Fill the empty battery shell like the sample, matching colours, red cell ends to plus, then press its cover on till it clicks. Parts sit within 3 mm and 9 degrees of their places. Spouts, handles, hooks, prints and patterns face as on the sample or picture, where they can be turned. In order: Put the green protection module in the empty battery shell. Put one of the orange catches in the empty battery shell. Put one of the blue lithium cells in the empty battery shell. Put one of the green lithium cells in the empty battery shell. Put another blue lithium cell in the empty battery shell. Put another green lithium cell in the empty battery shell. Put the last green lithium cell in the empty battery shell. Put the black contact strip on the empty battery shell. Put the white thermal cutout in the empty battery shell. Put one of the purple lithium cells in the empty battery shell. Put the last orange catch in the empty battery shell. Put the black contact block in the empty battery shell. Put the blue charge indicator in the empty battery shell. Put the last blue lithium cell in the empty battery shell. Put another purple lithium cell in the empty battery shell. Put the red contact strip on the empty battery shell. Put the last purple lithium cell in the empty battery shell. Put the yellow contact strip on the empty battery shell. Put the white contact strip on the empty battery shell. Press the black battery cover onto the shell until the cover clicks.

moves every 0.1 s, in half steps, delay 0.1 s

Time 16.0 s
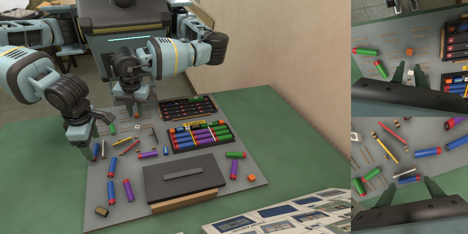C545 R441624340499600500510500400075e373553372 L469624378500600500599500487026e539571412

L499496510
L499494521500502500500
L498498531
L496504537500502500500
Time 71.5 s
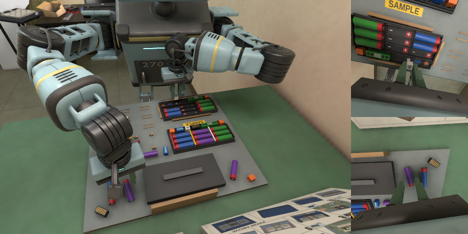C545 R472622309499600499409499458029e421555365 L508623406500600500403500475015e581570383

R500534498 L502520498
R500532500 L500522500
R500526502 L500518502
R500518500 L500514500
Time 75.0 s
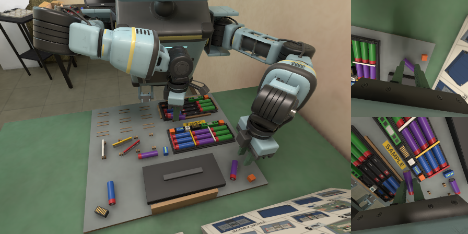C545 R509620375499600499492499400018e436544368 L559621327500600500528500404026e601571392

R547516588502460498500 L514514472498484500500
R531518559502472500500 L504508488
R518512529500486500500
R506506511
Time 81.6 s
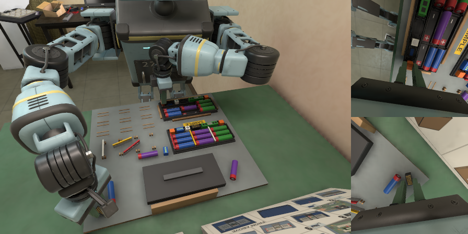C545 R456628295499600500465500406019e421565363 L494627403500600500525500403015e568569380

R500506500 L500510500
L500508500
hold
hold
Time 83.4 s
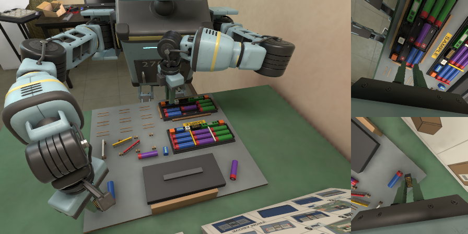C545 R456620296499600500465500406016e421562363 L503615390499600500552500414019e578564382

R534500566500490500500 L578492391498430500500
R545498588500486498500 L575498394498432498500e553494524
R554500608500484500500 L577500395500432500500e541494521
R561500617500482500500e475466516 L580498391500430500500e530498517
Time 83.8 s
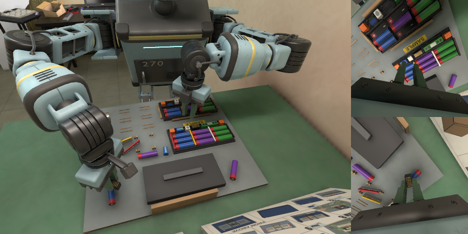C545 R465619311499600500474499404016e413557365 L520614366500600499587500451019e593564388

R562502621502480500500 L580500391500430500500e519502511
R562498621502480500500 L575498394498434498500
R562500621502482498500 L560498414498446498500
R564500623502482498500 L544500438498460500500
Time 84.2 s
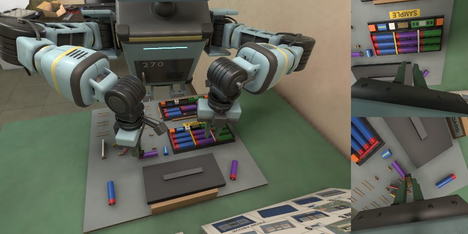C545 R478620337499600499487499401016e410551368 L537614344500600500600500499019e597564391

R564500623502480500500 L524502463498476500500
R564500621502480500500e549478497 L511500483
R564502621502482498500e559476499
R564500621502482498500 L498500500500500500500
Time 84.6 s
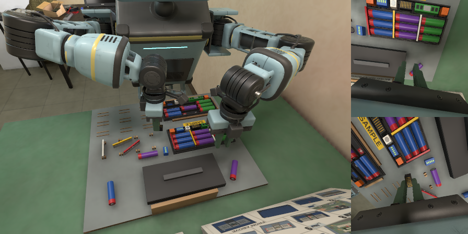C545 R492620362499600500501500400016e416547368 L541614337501600499599500514019e597564390

R562500621500482500500
R562500621500480500500
R563504617502480500500
R560508612502482498500e595488515
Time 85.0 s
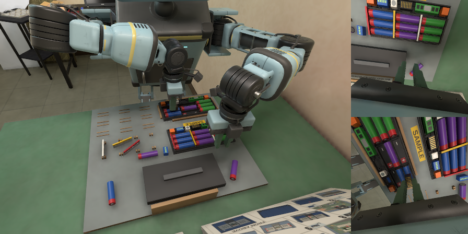C545 R505620388499600499515500401016e432543368 L541614337501600500599500515019e597564390

R546512592502486498500
R533514564500490500500
R519512533
R508506513 L500500500
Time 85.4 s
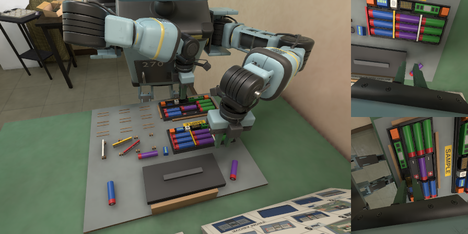C545 R514623406499600500525500403016e450541371 L541614337501600500599500515019e597564390

hold
hold
hold
hold
hold
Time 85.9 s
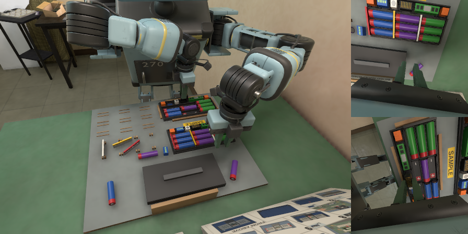C545 R515623406499600500525500403016e452541372 L541614337501600500599500515019e597564390

R500508500500498498500
R500518500
R500522500
R500520500
R500516500
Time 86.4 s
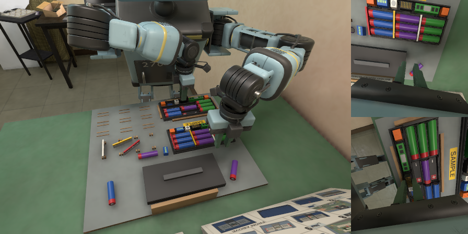C545 R515626406500600500525500403016e452543371 L541614337501600500599500515019e597564390

R500512500
R500508500
R500508500
hold
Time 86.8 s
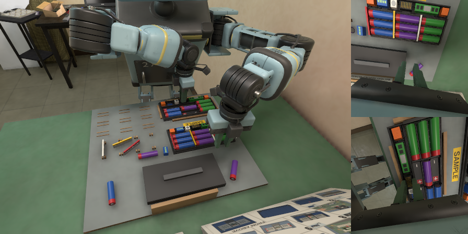C545 R515628406500600500525500403016e453544371 L541614337501600500599500515019e597564390

hold
hold
R500500500500500500504
hold
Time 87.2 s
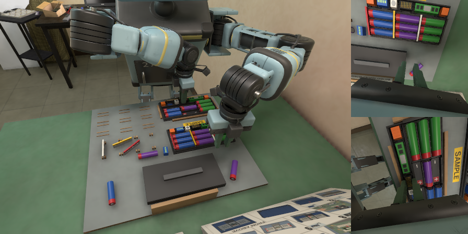C545 R515629406500600500525500403016e453545371 L541614337501600500599500515019e597564390

hold
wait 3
R500492500
R498484498
R492468485
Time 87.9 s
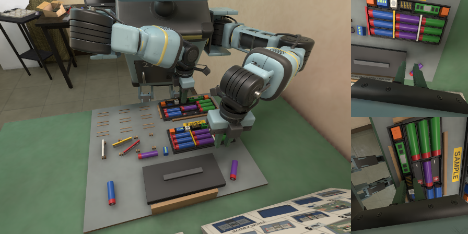C545 R515628406500600500525500403020e453545371 L541614337501600500599500515019e597564390

R483456469500500500540
R467462438500498500540
R451476409500498500540e413500487
R440488388500498502534e403508487
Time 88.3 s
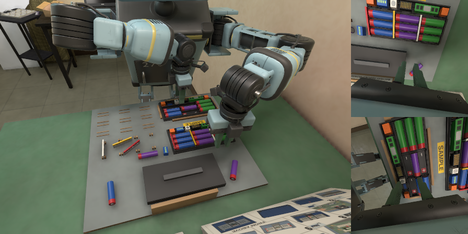C545 R510620397500600500526500404048e444542370 L541614337500600499599500515019e597564390

R434494378e400516491
R432500376e404524493
R432500374e417522499
R432500374500498500500e427522503
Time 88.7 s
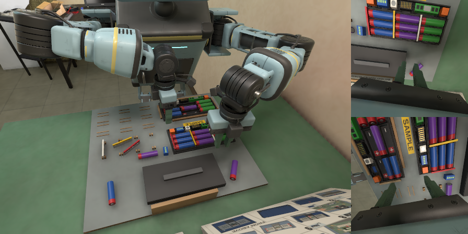C545 R495619371500600500527500404075e423546367 L541614337500600499599500515019e597564390

R432500374e441524503
R434500375498498500500e455522503 L494500501
R434500374e467518503 L481502503
R432500374498498502500 L452500507
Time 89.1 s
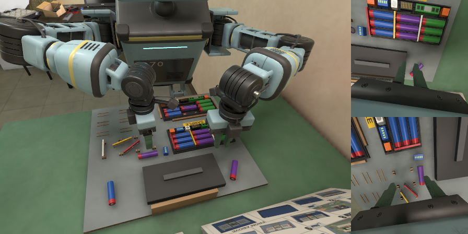C545 R481619344500600501528501404075e410551368 L540614337500600500599500515019e597564390

R432500376 L422500510
R436506379498498500500 L392502516e428492469
R440512388 L378506518e414492466
R455518412 L376520517e412500470
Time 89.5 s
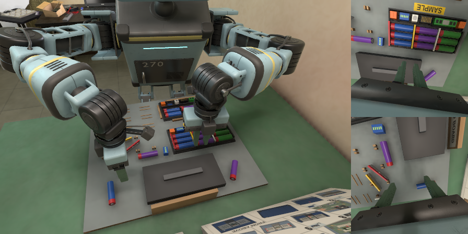C545 R466620318500600500529500404075e407556367 L522614340501600500599499514019e587564385

R471520439 L386538517
R487516468 L411542515
R498506488 L440538509
L469526505
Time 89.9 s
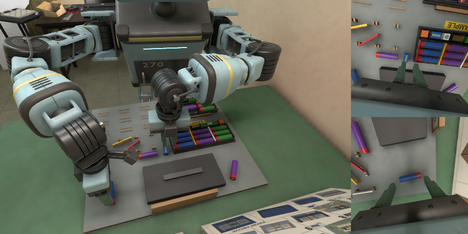C545 R460624307499600500529500404075e410561365 L500621343501600500599499514019e569566380

hold
L500502498
hold
L500500500
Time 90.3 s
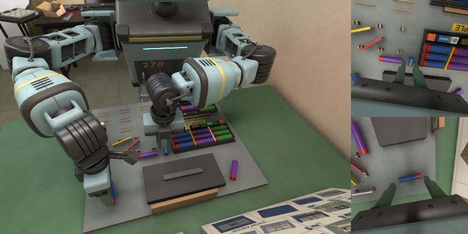C545 R460624307499600500529500404075e411561365 L497624343500600500599500515019e566568379

hold
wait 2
L504506501
L508514499
L506520499
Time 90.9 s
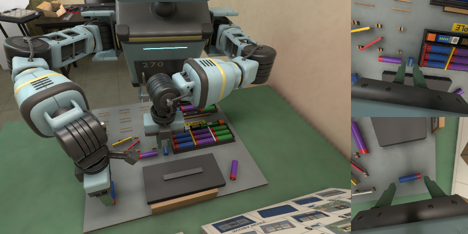C545 R460624307499600500529500404075e410561365 L498625343500600499599500514019e566568379

L502522500
L500520500
L500518500
L500512500
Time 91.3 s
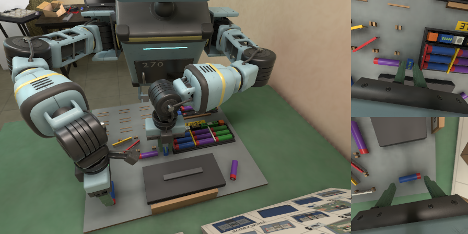C545 R460624307499600500529500404075e410561365 L498629343500600500599500514019e567571379

L500506500
L500502500
L500502500500500500494
hold
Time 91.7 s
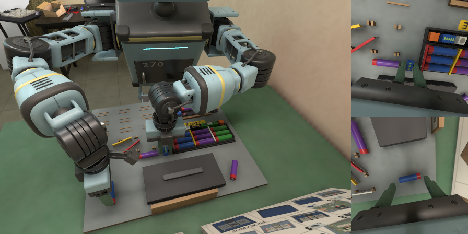C545 R460624307499600500529500404075e410561365 L498630343500600499599500514019e567572379

hold
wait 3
L500494500
L500484500
L499466504500502500500
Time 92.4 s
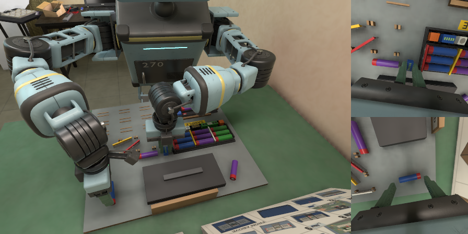C545 R460624307499600500529500404075e411561365 L498630343500600500599500514015e567571379

L500454514500510500500e504472503
L501458543500530500500e521468507
L503470575500550500500
R500500500 L506486606500572500500
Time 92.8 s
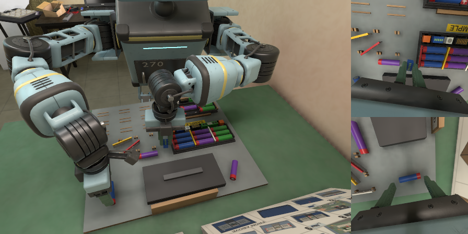C545 R460624307499600500529500404075e411560365 L498622347500600499600500504015e569566380

L506496628500588498500
L507500639500596498500e531502507
L505502640502598500500e519498505
L505506638502596500500e510504502
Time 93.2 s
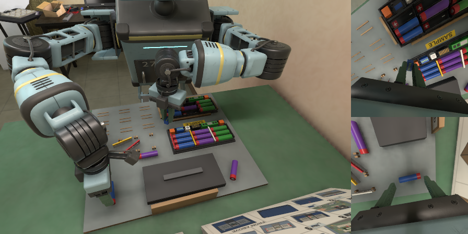C545 R460624307499600500529500404075e411560365 L500620373500600498585499447015e576565382

L506510630502590498500e494506497
L504514604502570498500e484506496
L501514571502550500500
R500500498500498500500 L500510536502526500500
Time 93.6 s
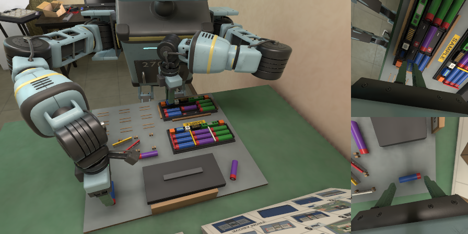C545 R460624307499600500529500404075e411560365 L501621399500600499537499407015e576566382

L500506514502510500500
hold
L500500502
hold
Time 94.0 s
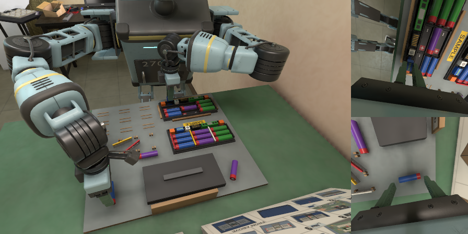C545 R460624307499600500530500405075e411560365 L501623404499600500525500403015e575567381

hold
hold
R500506500 L500510500
R502512500 L502520500500500498500
R502518500 L502524500
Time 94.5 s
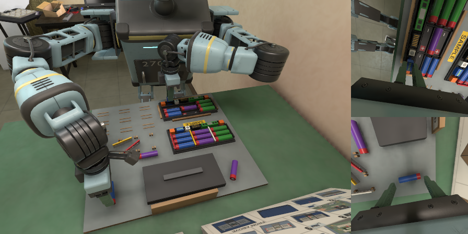C545 R460624307499600500530500405075e411560365 L501624405499600500525500403015e575568381

R500520498 L500522500
R500518500 L500518500
R500516500 L500512500
R500510500 L500508500
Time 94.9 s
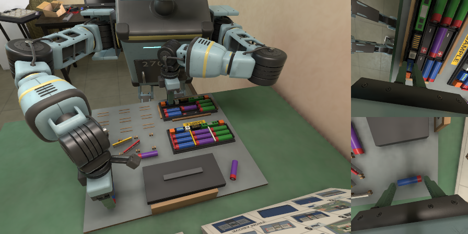C545 R461628307499600500530500405075e411562365 L501628405500600500525500403015e575570381

R500506500 L500506500
R500502500
hold
hold
R500500500500500500488 L500502500500498500504
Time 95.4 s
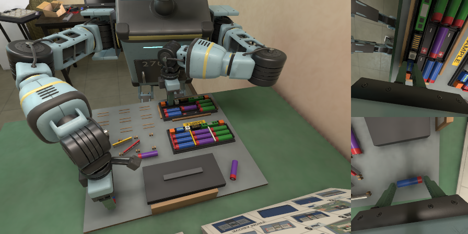C545 R460629307499600500530500405075e411563365 L501629405500600500525500403015e575571381

hold
L500500500500500500500
hold
hold
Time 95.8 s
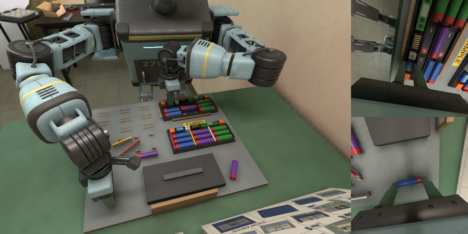C545 R460630307499600500530500405065e411563365 L501629405500600500526500403019e575571381

L500500500
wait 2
R500494500 L500494500
R500484500 L502484498
R501466504500502500500 L508468489500502500500
R506454513500506502500 L516456474500506500540
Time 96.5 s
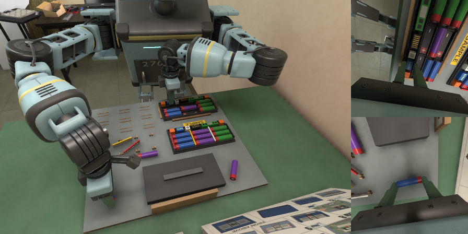C545 R460627307499600500530500405065e411563365 L502627404500600500525500403019e575570381

R517458537500518502500 L535460447500512500540
R529470563502532500500 L553474419500518500540
R541484589502548500500 L568486399500522500537
R550494607500556500500e483464516 L574494390500524500500
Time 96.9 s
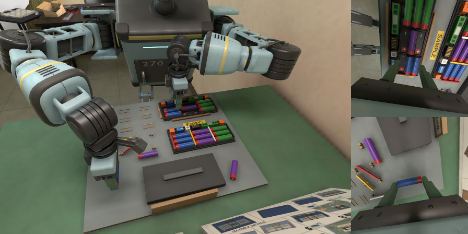C545 R465619317499600500513500401065e408557367 L510620391500600500515500401059e585567384

R553500617500560500500 L574498388500524500500e560506530
R554500620500562500500 L574500388500526500500e547504525
R554500620500564500500 L574498386498526500500e531502519
R554502620502564498500 L575500384498526500500e522504514
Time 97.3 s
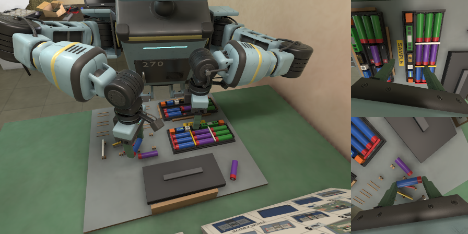C545 R476619341499600499469499405065e407549369 L526619367499600501497501400075e598569390

R554500620502564498500 L575500384498524500500
R554500620500564500500 L574502386498524500500
R555502618500562500500 L572506390498524500500
R555502618500562498500 L567512397498524500500
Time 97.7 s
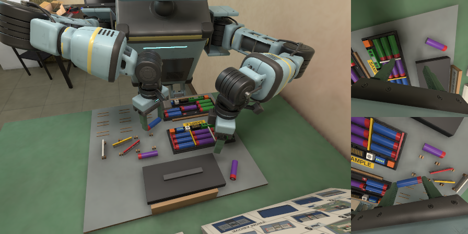C545 R488619367499600499429499429065e414542370 L542620342499600500479500402075e601571392

R553506615502562498500 L551520419498518498500e478502486
R550508609502558500500e576482504 L533522442496512497500
R537512585500546500500e566496502 L515514470496508499500
R526514557500532498500 L504508488
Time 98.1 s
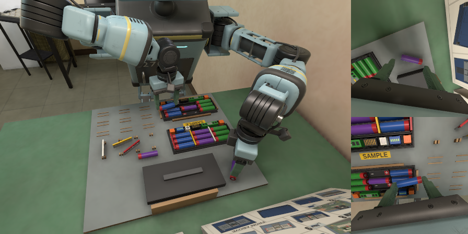C545 R499621390499600499406499465065e429535372 L552623327500600500468500405075e597572390

R516510529500516498500
R506504511500506500500
hold
hold
